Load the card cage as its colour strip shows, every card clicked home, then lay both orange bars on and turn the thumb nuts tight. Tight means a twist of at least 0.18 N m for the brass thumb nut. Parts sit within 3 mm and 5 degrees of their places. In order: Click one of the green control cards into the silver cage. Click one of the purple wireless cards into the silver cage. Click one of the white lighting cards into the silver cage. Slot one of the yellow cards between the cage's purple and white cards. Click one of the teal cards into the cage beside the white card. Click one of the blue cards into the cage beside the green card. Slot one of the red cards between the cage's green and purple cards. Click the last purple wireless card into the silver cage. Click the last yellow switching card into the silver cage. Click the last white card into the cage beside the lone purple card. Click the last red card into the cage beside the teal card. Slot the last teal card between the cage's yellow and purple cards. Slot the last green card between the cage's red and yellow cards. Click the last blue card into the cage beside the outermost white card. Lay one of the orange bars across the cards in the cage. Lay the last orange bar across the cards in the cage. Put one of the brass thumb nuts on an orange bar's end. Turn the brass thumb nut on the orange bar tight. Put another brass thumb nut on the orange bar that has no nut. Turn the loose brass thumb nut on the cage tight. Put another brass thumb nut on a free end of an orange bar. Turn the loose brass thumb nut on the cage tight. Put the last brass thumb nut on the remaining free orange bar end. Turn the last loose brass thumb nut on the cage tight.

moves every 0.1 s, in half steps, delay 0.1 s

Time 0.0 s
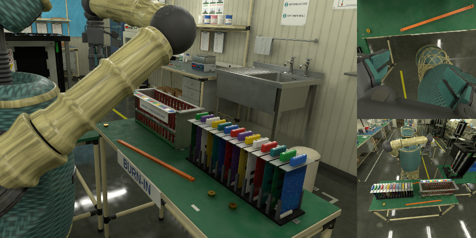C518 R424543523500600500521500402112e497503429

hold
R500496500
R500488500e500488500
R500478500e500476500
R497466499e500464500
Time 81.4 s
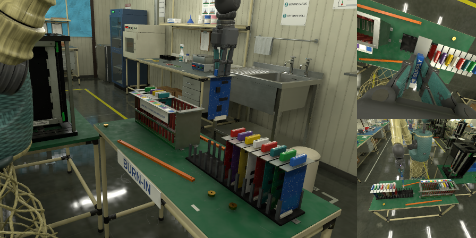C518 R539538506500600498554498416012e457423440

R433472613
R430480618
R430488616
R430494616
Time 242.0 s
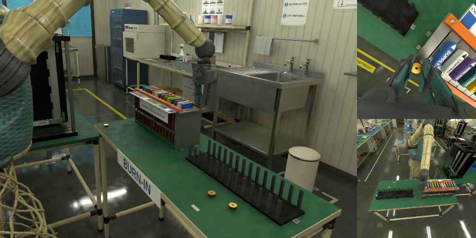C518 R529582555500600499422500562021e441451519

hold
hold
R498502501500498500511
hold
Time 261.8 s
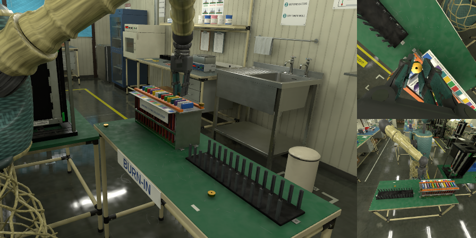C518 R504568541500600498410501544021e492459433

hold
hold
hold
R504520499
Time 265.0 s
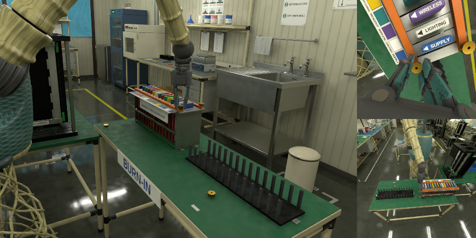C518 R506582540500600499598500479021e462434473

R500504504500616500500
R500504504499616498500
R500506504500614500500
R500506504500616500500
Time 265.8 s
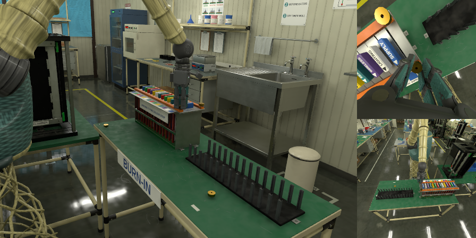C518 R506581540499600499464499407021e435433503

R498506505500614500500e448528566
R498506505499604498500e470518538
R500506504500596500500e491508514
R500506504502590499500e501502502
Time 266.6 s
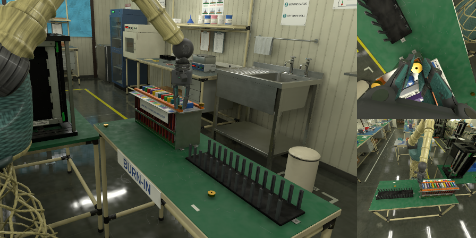C518 R506581540500600498402500521021e425438515

R498506505502572499500e501502502
R498506505502552499500e502502499
R500506504502530499500e505500496
R500506504502512499500
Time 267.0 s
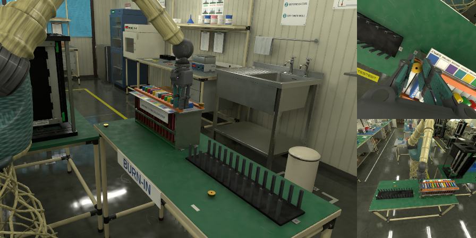C518 R506581540500600498433501574021e425438515

hold
hold
R498506505500498500511
hold
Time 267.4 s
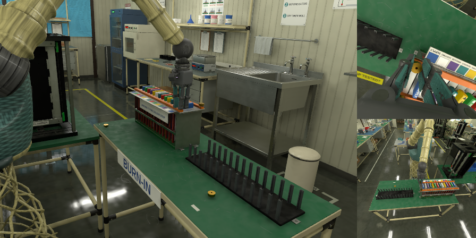C518 R506581540500600499437501578021e425437515

hold
hold
R499496498502492499500
R500488500500470500500
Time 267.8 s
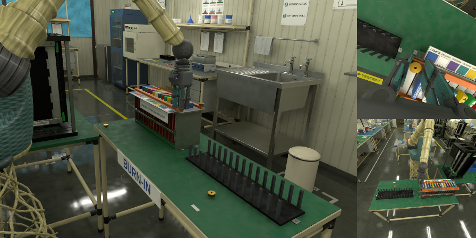C518 R506582541500600498436501577032e425438515

R500482500500444500500
R500486500500414500500e543472440
R499496498500394500500e558476430
R500500500498384501500
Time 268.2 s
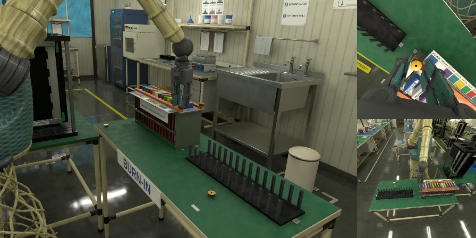C518 R506580541500600499417501555032e430434507

R500500500498384501500
R498498501500384500500e566490422
R499498498500384500500
R501500497500384500500
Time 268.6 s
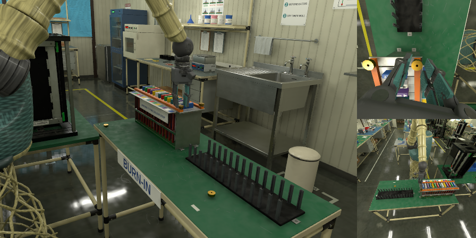C518 R505580541500600499407500462032e443431492

R500500500499384503500e566508427
R499500503498384501500
R500498500500386500500e566518427
R499500498500386500500
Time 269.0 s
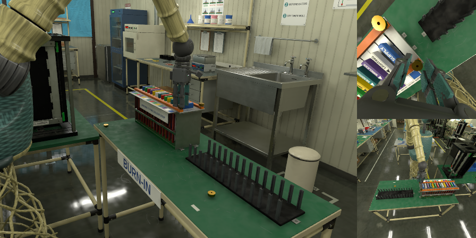C518 R506580541500600499470499405032e456432477

R499500498500382500500
R500500500498384501500e565536429
R498498501498386501500
R500500500500384500500
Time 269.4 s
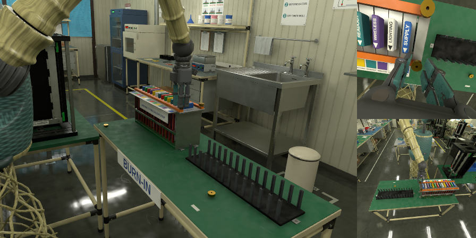C518 R506580540500600499553499415032e470438462

R500500500500382500500
R498500501500384500500e554550442
R498500501498384501500
R499500498498384501500
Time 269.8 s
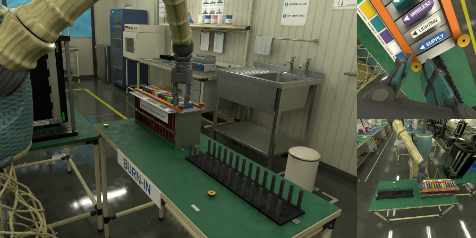C518 R505580541500600499599500486032e482447449

R500500500500384500500e543552455
R498498501501386502500
R499500498501388502500
R500500500500388500500e529544471
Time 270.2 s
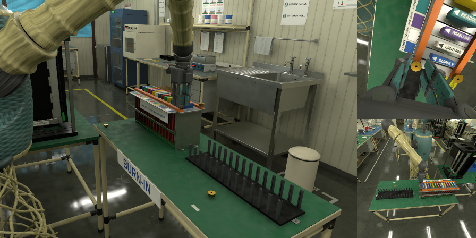C518 R506580541500600499581501558032e491458440

R498500501500390500500
R498500501500392500500e525542477
R500500500500394500500
R500500500500394500500e519536482
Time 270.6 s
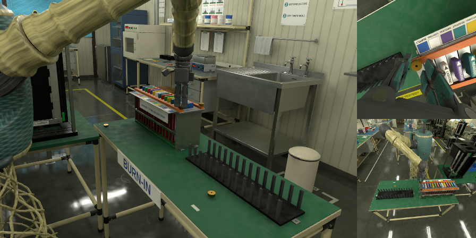C518 R506579541500600499502501600032e497467434

R498500501500394500500
R497500499500400500500e515532483
R498498501500408500500
R500506500500424500500
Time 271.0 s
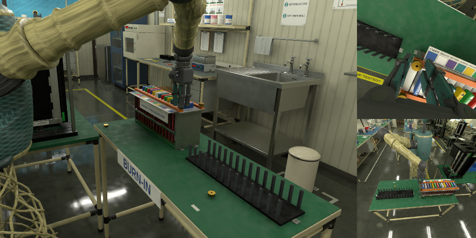C518 R506579541500600499431501572032e500474430

R498516501500444500500e510524498
R498516501500466500500
hold
hold
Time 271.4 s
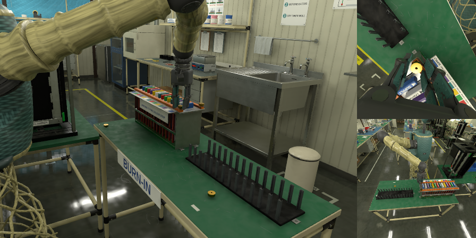C518 R506582540500600499407500536032e502479429

hold
R498500501500500500468
hold
hold
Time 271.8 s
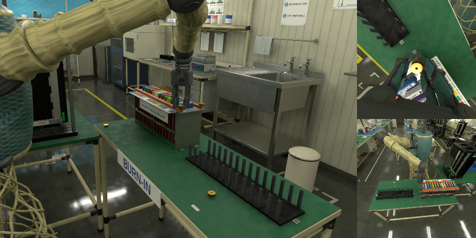C518 R506582540500600499406500535032e502479429

hold
hold
R500498500500516500500
R500498500500540500500
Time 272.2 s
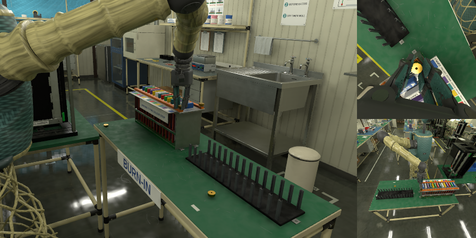C518 R505582540500600499406500535021e502479429

R500500500500568500500e492482507
R500500500500590500500
R500500500500602500500e488472513
R500500500500606500500
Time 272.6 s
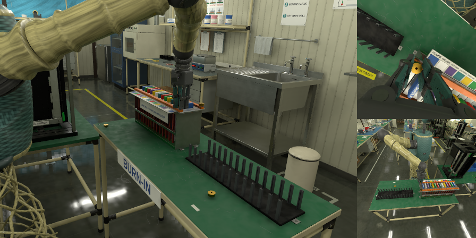C518 R505582540500600499425500566021e501475431

R500500500500606500500e485470517
R500500500500606500500
R500500500500608500500e479466519
R500500500500608500500
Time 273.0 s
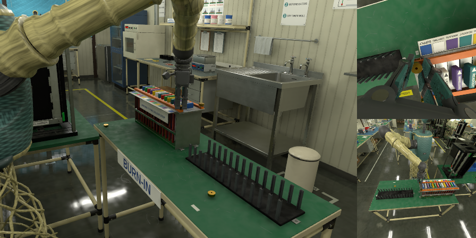C518 R505582540500600499494501600021e497468434

R500500500500610500500e475460525
R500500500499610498500
R500500500499612498500e470456533
R500500500500614500500
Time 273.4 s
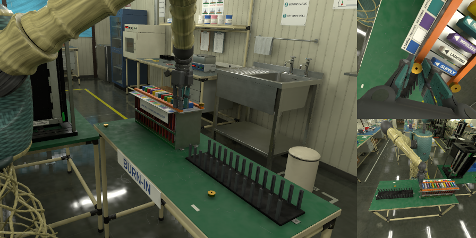C518 R505582540500600499576501565021e492459440

R500500500500616500500
R500500500498616501500e455450550
R500500500498616501500
R500500500498616501500e449454557
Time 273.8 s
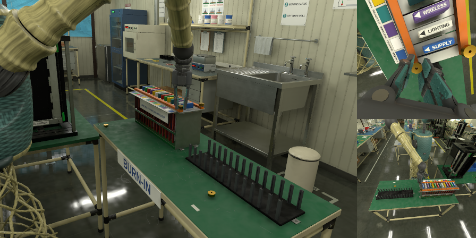C518 R506582540499600500599500485021e484449448

R500500500497618499500
R498500501497616499500e444458565
R498500501499616498500
R498500501500616500500
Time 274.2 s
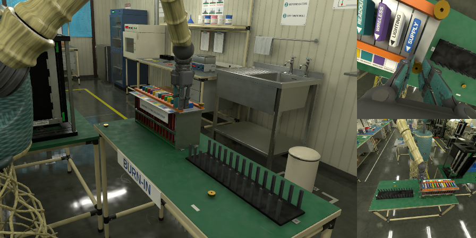C518 R506582540499600499552500415021e473440461

R498500501498616501500e438472572
R499500503498618501500
R499500503499616498500e436482573
R499500503499616498500
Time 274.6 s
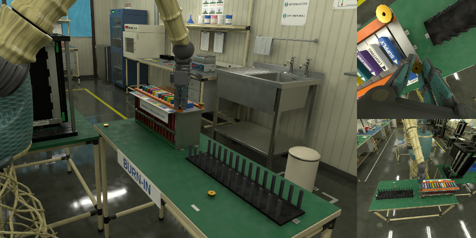C518 R506582540499600500468499405021e460434475

R499502503500616500500
R499502503500616500500
R499502503498616501500e436502577
R499502503498616501500
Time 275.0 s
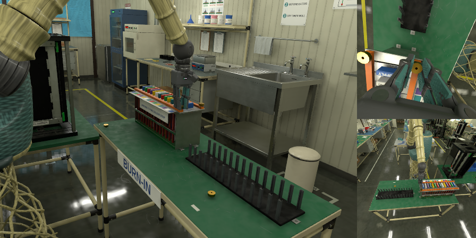C518 R506582540499600500407499463021e446432490

R499502503500616500500e439514574
R499502503499606498500
R499502503499592498500e451518560
R499502503500572500500
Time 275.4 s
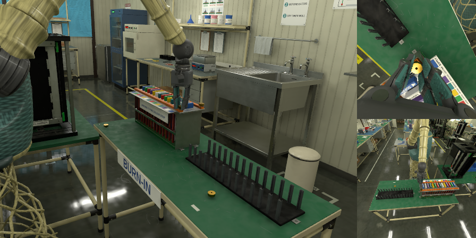C518 R506582540500600499411500545021e433434505

R499502503500552500500
R501502502498528501500
hold
R499502503500500500500
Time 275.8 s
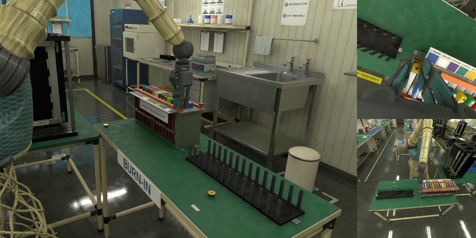C518 R506582540500600499435500576021e428436512

hold
R499502503499498498511
hold
R498502501500498500500
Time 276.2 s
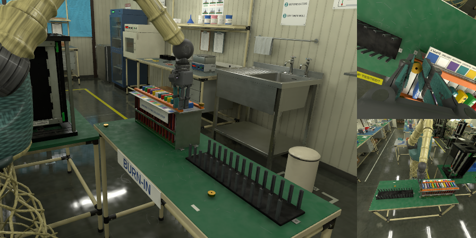C518 R506582540500600499437501578024e427437513

R499500498
hold
R500490500500480500500
R498480501500454500500
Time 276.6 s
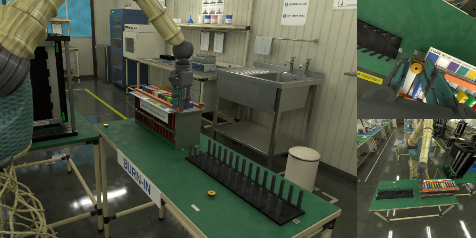C518 R506582540500600499437501577032e427437513

R500482500500424500500
R499494498500400500500e552478434
R500500500498388501500
R500500500498384501500e563488426
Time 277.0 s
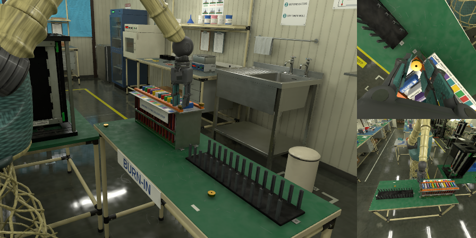C518 R505580540500600499406500535032e434432503

R500498500500382500500
R500498500500384500500
R500500500500384500500e564504427
R498500501498384501500
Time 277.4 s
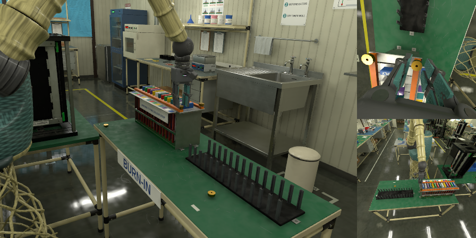C518 R506579540500600499413500450032e446430488

R498500501498384501500
R500498500500384500500e568518426
R500500500501386502500
R499500498499386503500
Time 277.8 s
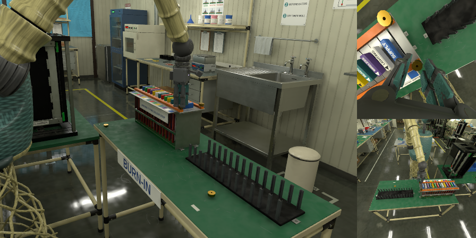C518 R506579540500600499483499402032e460433472

R500500500500384500500e562536433
R498498501500382500500
R497500499500384500500e560544435
R500500500500384500500
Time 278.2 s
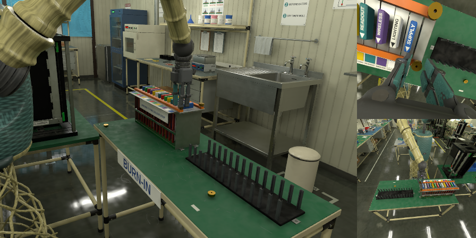C518 R506579540500600499564499423032e473440458

R500500500500384500500
R500500500500384500500e548552449
R498500501500384500500
R500502500500384500500e543554457
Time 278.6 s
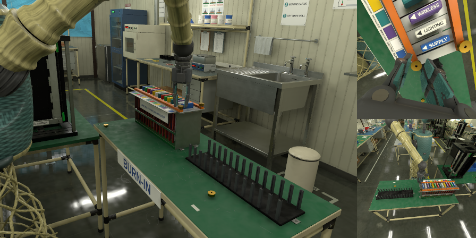C518 R506579540500600499600500499032e485450446

R500500500500386500500
R498500501498388501500e532548468
R496500501500388500500
R498500501500388500500
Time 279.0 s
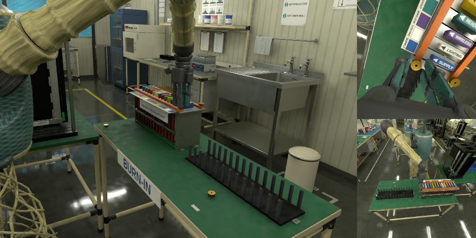C518 R506580540500600499566501575032e493461438

R499500498500392500500e523540478
R500500500500392500500
R500500500500394500500e521538481
R498500501500396500500
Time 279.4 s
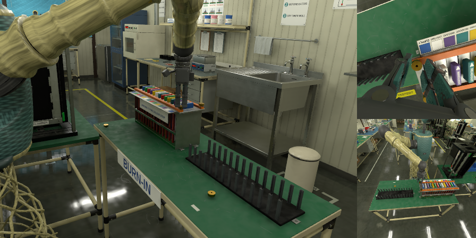C518 R506580540500600499489501599032e498469433

R498500501500396500500
R498498501500404500500e513530489
R498504501500416500500
R500514500500436500500
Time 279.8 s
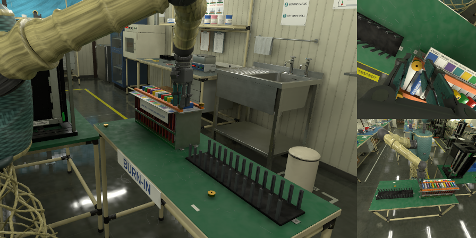C518 R506579540500600499424501565032e501476430

R500518500500458500500
R498512501500478500500
hold
hold
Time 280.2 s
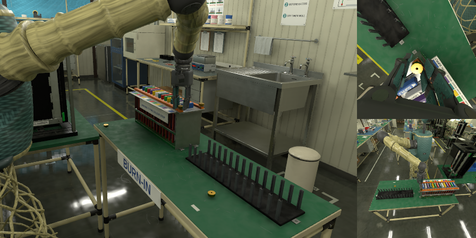C518 R506582540500600499406500535032e503479429

hold
R500500500500500500468
hold
hold
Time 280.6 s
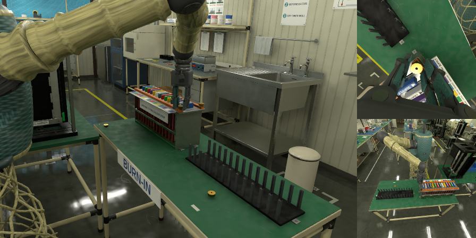C518 R506582540500600499406500535026e502479429

hold
R500498500500508500500
R500498500500530500500e499496503
R500498500500556500500
